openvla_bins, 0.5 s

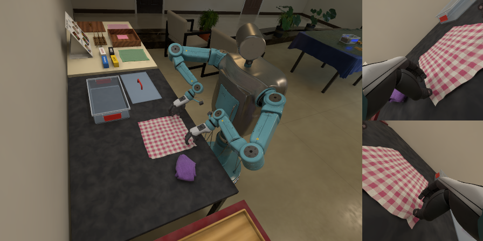R -37 -42 1204, -30 74 61, -87 5 -49, 30, tips 15 24 124, 21 69 126, 4 70 125. L 57 119 1053, -30 74 61, 87 -5 49, 31, tips 15 -24 124, 21 -69 125, 4 -69 125. Base. Camera 850, 12 -71 -69

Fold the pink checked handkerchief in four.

106 84 93 135 139 118 80 128 128 128 128 128 128 128 128 128 119 106 73 134 139 117 80 128 128 128 128 128 128 128 128 128 128 128 128
